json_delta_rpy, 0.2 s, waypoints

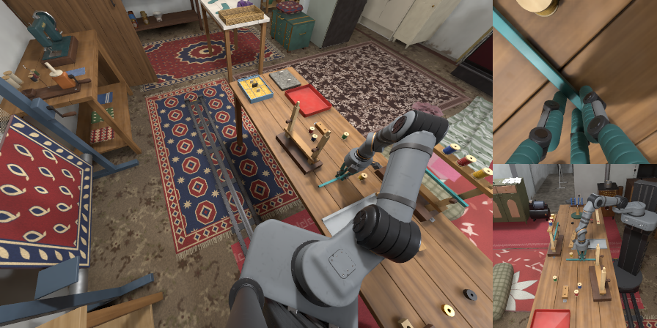R 579 -166 15, 0 0 -100, -75 -66 0, 19. Base. Camera 5 190 854, 49 17 -86, 32 -95 0

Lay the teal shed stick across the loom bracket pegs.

{"arm": {"position": {"x": 0.4, "y": 0.4, "z": 32.3}, "rotation": {"roll": 0.0, "pitch": -0.2, "yaw": 0.0}, "grip": 0.08}, "base": {"forward": -0.2, "left": -0.1, "turn_left": 0.1}}
